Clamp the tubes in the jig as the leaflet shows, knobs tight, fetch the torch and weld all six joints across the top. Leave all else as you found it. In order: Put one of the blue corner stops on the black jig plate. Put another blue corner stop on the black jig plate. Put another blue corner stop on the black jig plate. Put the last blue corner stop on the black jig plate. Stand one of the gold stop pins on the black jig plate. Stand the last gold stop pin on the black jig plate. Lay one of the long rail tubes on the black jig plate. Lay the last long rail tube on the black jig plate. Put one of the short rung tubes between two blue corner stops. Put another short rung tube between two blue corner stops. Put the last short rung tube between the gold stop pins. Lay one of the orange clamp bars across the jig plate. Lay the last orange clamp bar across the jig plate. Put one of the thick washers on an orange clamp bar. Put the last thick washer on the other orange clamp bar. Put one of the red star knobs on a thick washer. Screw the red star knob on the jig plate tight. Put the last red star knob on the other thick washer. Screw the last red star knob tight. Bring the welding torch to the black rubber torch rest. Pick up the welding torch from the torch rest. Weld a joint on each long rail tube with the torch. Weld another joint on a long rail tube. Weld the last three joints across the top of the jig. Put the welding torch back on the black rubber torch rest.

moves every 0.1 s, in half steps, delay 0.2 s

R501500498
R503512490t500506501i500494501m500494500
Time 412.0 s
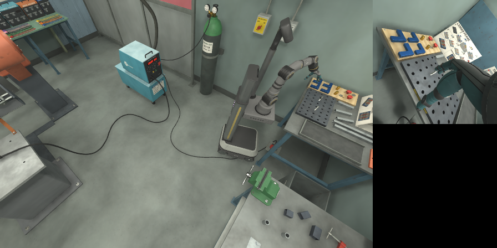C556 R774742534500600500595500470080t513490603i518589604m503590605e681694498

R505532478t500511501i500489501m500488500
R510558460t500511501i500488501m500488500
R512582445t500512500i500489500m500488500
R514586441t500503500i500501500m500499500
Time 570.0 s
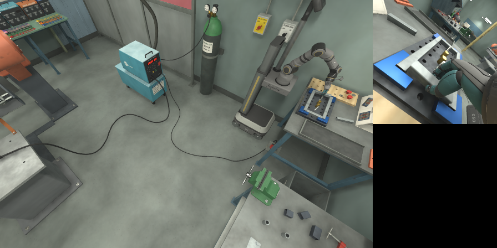C556 R820776524512599490438499422019t514524604i518556605m504556605e764686559

R498514499
R498514499
R500514500
R503508504
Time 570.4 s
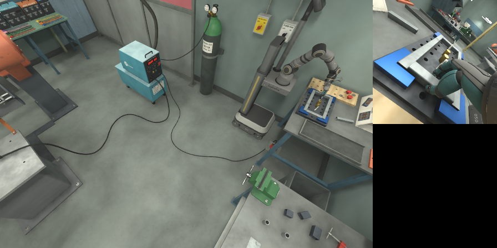C556 R820779524512599490438499422019t514524604i518556605m504556605e765687557

R504502505
R504500505
hold
hold
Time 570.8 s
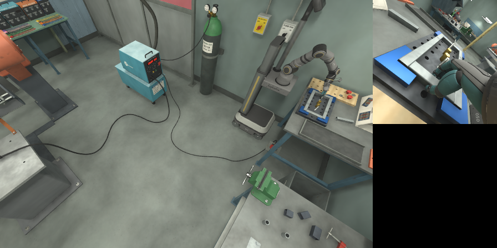C556 R820780524512599490438499422019t514524604i518556605m504556605e766687557

Rt503524490i499484494m500490496
Rt501510498i499494499m500496499
R500498500t500499500i500501500m500501500
Rt500499500i500501500m500501500
R500496500t500498500i500501500m500501500
R500492500t500498500i500501500m500502500
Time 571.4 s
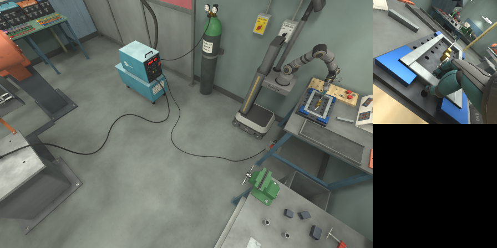C556 R820780524512599490438499422022t514523605i518558605m503558606e766687557

R499474502t500494500i500504500m500505500
R496454498500498500500t500492500i500508500m500507500
R497440471501494503500t499494500m500504500
R501438436503490504500i500503500
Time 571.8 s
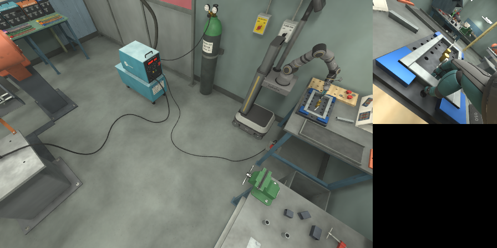C556 R820777525512599490438499421031t513518605i518562605m503563606e765686559

R507454392505484507500i500499500e486506472
R510472357506480510500e496520441
R512488336506476510500e505534421
R511496326506474510500e509544413
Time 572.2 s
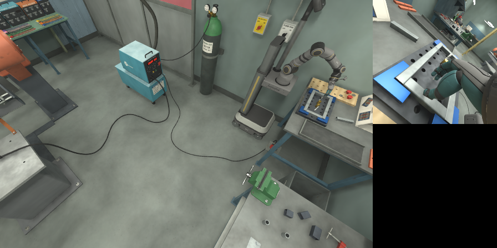C556 R821769515510599492443499418037t513515605i518565605m503564606e762685560

R512500324506472510500
R513502322505472512500
R518512325504474509500
R526526332502478508500
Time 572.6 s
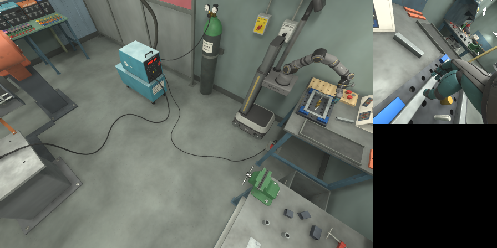C556 R823768486504600498456500410037t513515605i518564605m503564606e764694544

R534544354502484505500
R537558381500490504500
R537558415
R531548444
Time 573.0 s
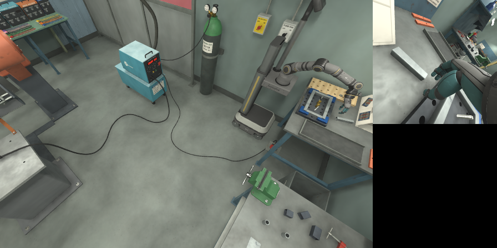C556 R826772464500600501465501407037t513515605i518564605m503564606e769704534

R520532468
hold
hold
hold
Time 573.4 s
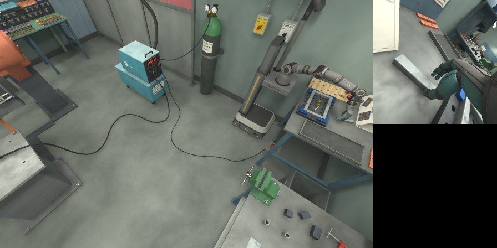C556 R831779455500600500466500406037t513515605i518564605m503564606e777718528

hold
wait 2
R500512500t500503500i499497500m500496500
R500526500t500505500i499495500m500494500
R500534500500498500500t500505500i500495500
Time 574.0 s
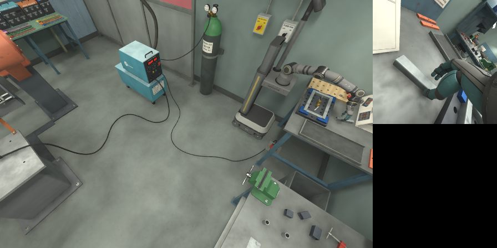C556 R831780455500600500466500406037t513515605i518564605m503564606e777718528

R500532500t500505500i500495500m500494500
R500522500t500504500i500495500m500494500
Rt500504500i500495500m500494500
Rt500502500i500494500m500500499
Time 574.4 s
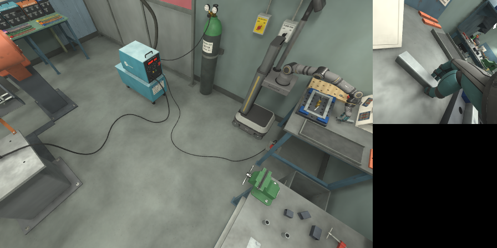C556 R831785455500600500467500406024t513521605i518557605m503557606e777720528

Rt500506499i500496499m500497499
R500502500t501518494i499489496m500493497
R500500500t503529489i499483493m500489496e494504494
R499486502t504531486i499481492m501488495
R494468506t504531487i500480492m501487495
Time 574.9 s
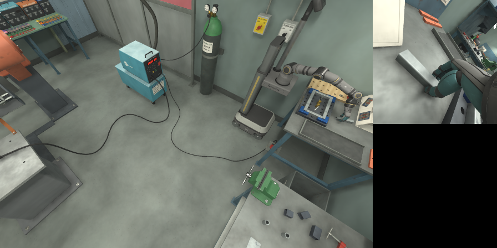C556 R831785455500600500467500406020t513522604i517555605m503555605e777720528

R487448516
R477432529t503530487
R461414550501502498500t503531486
R445402568499506497500
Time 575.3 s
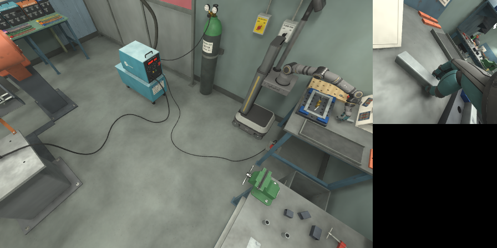C556 R830781456500600500467500406019t513523604i520554605m504555605e774715528

R423412590497512494500
R405434607496520491500e415384588
R389462619495528488500
R382482625496532486500
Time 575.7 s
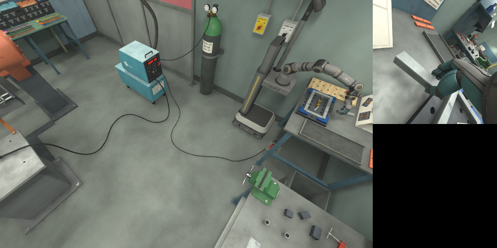C556 R822767466502600498464499407019t513523604i520554605m504555606e763698538

R378494627494534485500
R380500624493534487500
R394510606495532488500
R414522587496526491500
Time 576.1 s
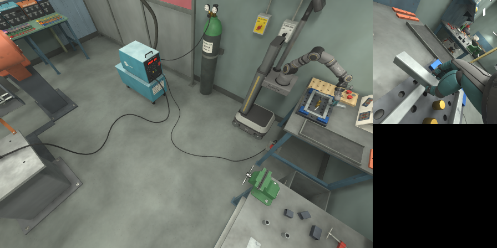C556 R807764483508600495452499412019t513523604i520554605m504555606e755687552

R442532555498518495500
R467538532499510497500t505531486
R486528513
R495518504
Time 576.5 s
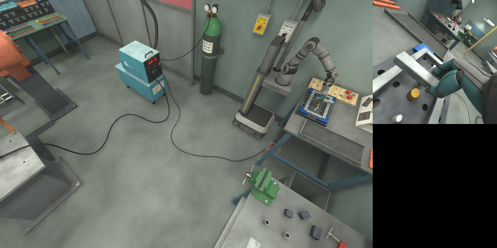C556 R793766498513599490440500420019t513523604i520554605m504555606e753681573

hold
hold
hold
hold
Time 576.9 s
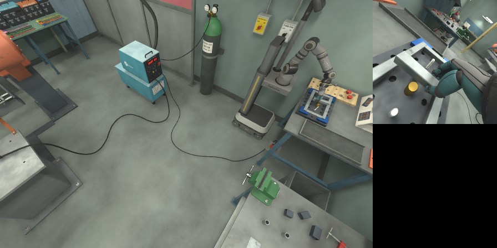C556 R791770499513599490438500421019t514523604i520554605m504555606e753681572

R501500498502502501500
R499504497505502507500
R499510497507502513500
R499512497508502514500
R499512497508502514500
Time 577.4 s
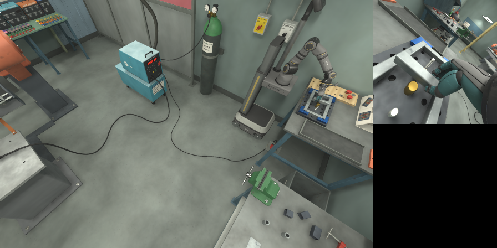C556 R791771499510599491437500422019t514523604i520554605m504555606e753681570

R499512497506502510500
R499512497
R499514497t505531486i497480491
R500514500
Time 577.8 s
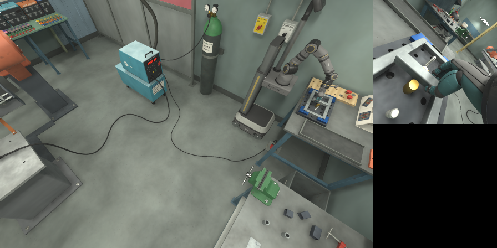C556 R790773499504600495437498423019t514523604i520554605m504555606e753682565

R500514500
R500514500
R500516500
R501516498
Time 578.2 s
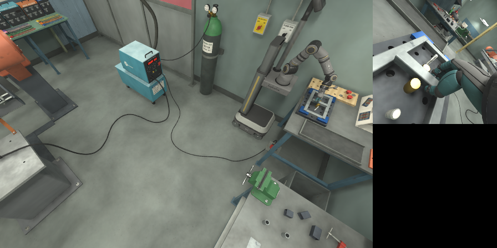C556 R790775499503600495437498423019t515523604i521554605m504554605e754683563

R501516498
R501514498
R500514500
R500514500
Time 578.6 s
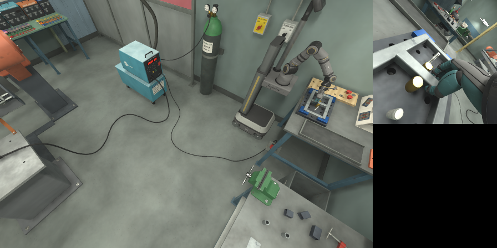C556 R790778499503600495437498423019t515522605i521553605m504554605e754683561

hold
hold
hold
R501500498t504528489i495481492m500490496
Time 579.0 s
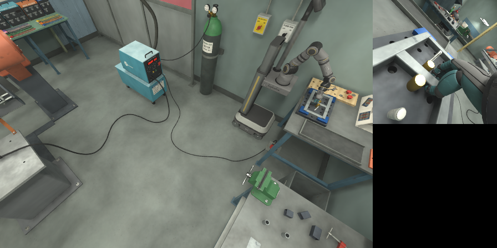C556 R790780499503600495437498423019t515522605i521553605m504554605e754684559

Rt501512497i498492498m500496499
R501498498t500499500i501500500m500501500
Ri503501500
Rt500499500i501502500m500502500
R501492498t500499500i501502500m500502500
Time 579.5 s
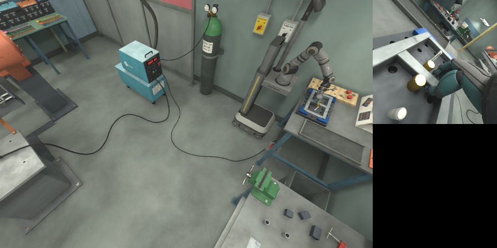C556 R790780499503600495437498423021t514521605i520555605m504555606e754684559

R502472496500498500500t500496500i501504500m500505500
R508448489497494501500t499492500i499508500m500508500
R529422468493482501500t499494500i498507500
R554404443487468502500t499497500i497504500
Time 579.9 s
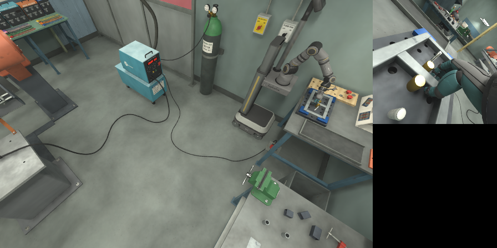C556 R790779499503600495437498423026t514519605i521557605m504558606e754684560

R575392420485454503500e495500497
R587384408482448504500t499501500i498500500e496504482
R589378403480444503500e496508470
R590378401480444503500
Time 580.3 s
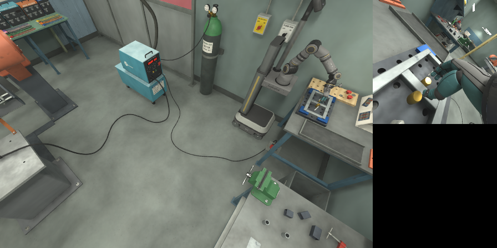C556 R797765492503600491448494415038t513514605i519564605m504564606e754682564

R589382405480446503500
R580392412481450501500
R566412429484460500500
R548436446488470500500
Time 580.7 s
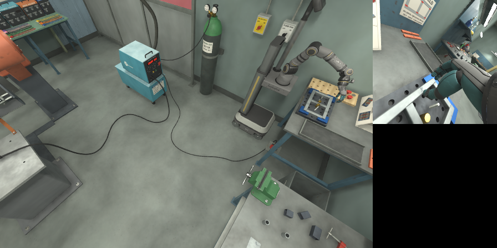C556 R811747477505598483475485405037t513514605i518564605m504564606e753684558

R529462468493482501500
R514480483496490500500
R506492494
hold
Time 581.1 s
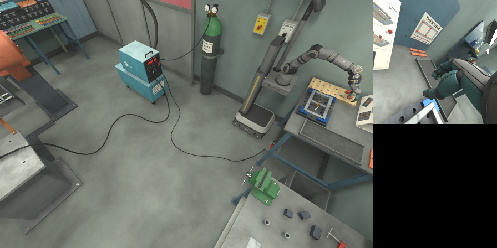C556 R820735467508597477494478403037t513514605i518564605m504564606e754687552

hold
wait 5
Rt504502500i500504500m499500500
R501500498t524513498i501518499m499510501
Rt541532488i503538491m499531500
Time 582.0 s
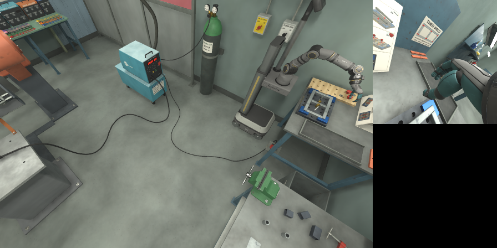C556 R820734467509597477495477403037t513514605i518564605m504564606e754687552

Rt541548474i504546482m500550491
Rt520556463i504536480m500548484
R500500500t497547466i502520485m501535481
Ri501509491
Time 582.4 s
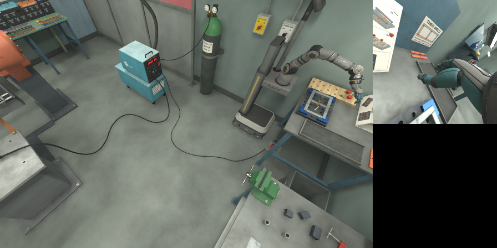C556 R820734467509597477495477403043t557548591i521605595m503602604e754687552

Rt491512491i499501500m500506494
Rt496497503i495481515m499482512
Rt494482510i492454524m499439515
Rt485470511i494432518m501416487
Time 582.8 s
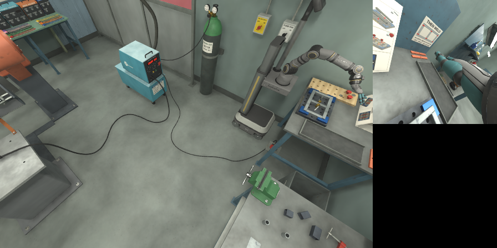C556 R820734467509597477495477403024t550585563i522617585m504626589e754687552

Rt474462502i497443507m502430463
Rt475467496m502466459
Rt483478494i500487498
Rt491489496i500495499
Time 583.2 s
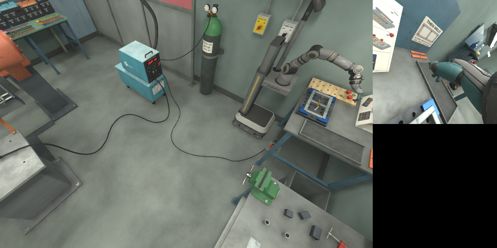C556 R820734467509597477495477403000t531554573i514551607m504539576e754687552

Ri500496499
R500504500t498498499i500496499
R500516500e499516497
R500532500e499534497
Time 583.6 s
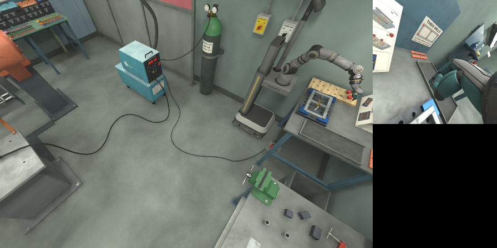C556 R820734467509597477495477403000t519538568i514542605m505537563e754687552

R501552498e499550497
R501566498e501558498
R501570498e503560499
R500566500e500560500
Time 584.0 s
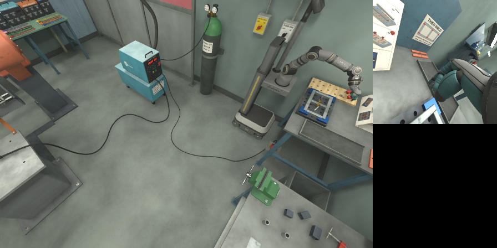C556 R820738467509597477495477403000t518537568i514541605m505537563e754690552

R500560500e500560500
R500560500e500560500
R498558499e500560500
R498556499e500560500
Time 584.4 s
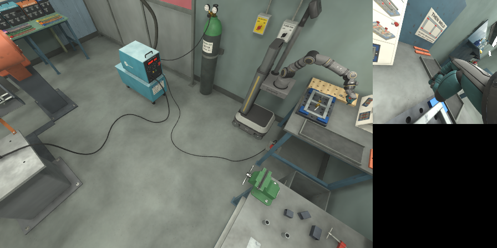C556 R820750467509597477495477403000t518537568i514541605m505537563e754702552

R500548500e499560502
R500532500e499544502
hold
hold
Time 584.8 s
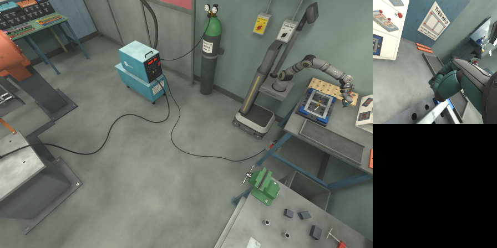C556 R820758467509597477495477403000t518537568i514541605m505537563e754711552

hold
hold
B501499500
B504493500
B510483500
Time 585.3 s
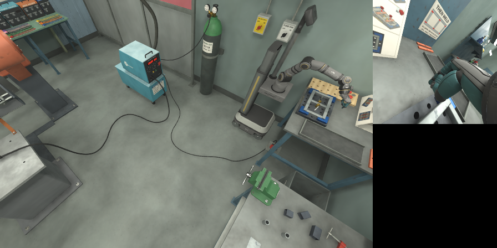C556 R820760467509597476495477403000t518537568i514541605m505537563e754712552

B516471500
B522461500
B527452499
B531446499
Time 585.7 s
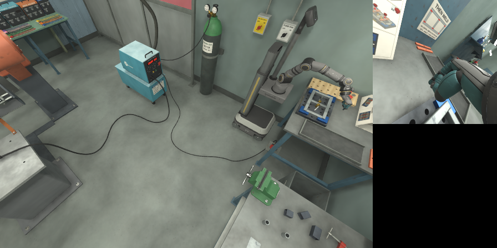C556 R819759460509597476495477403000t518537568i514541605m505537563e753712545

B533442499
B534440500
B534440500
B532443500
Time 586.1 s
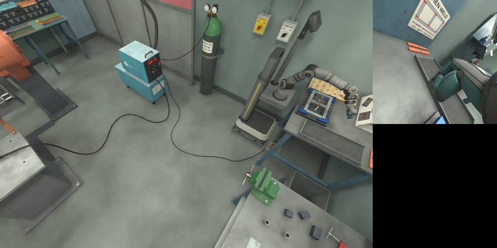C556 R815760433509597476494477403000t518537568i514541605m505537563e748712515

B529449499
B525456499
B520465499
B514476500
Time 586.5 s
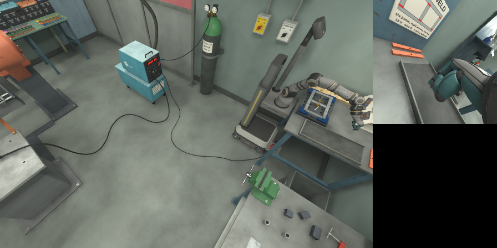C556 R810760407509597477494477403000t518537568i514541605m505537563e744712491

B507488500
hold
R501498503
hold
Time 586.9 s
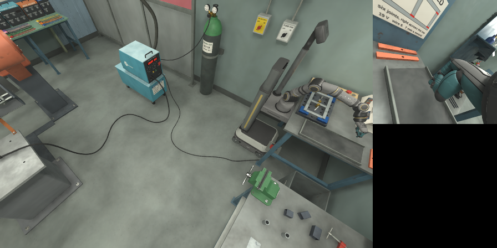C556 R809760397509597477494477403000t518537568i514541605m505537563e743712483

hold
hold
R517510482497490501500
R535522462493480501500
R562540433487462502500
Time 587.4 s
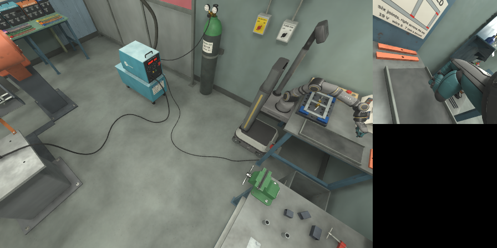C556 R809760398509597476494477403000t518537568i514541605m505537563e743712483

R582554413482450504500
R600564397477440504500
R607568388476434503500
R605566391476436503500
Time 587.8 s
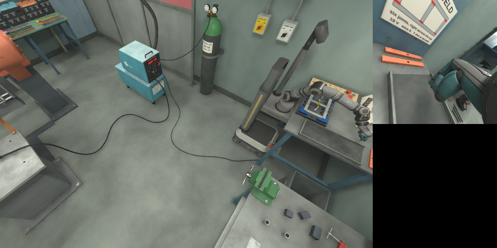C556 R818765388512595473513471405000t518537568i514541605m505537563e746720472

R594560399478440502500
R574548419481454501500
R552536437484466500500
R530522462489480499500
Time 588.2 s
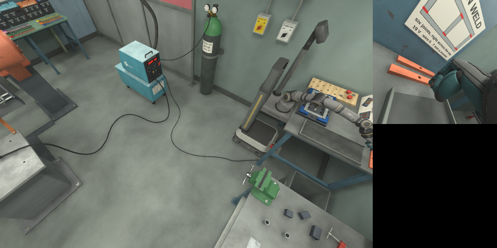C556 R834775372520593468543462418000t518537568i514541605m505537563e753737457

hold
hold
R502500496498498499500
hold
